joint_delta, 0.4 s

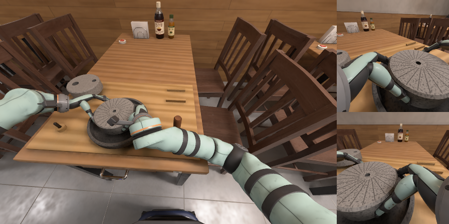R joints 71 11 -51 108 38 -106 143, 534 151 72, 21 67 -72, 96 -29 2, 81, tips 12 -19 100, 17 89 104, 3 90 105. L joints 43 83 -26 101 136 -48 20, 565 265 73, -17 -69 -71, -96 26 -2, 81, tips 12 18 100, 17 -89 104, 4 -90 105. Torso joints 93. Base. Head 0 31. Camera 267 3 441, 62 0 -78, 0 -100 0

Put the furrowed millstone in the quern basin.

R505492493482490519498499t522535505i506474505m500500500 L504491491511488506505499t520466506i506528504m500500500 B500500500
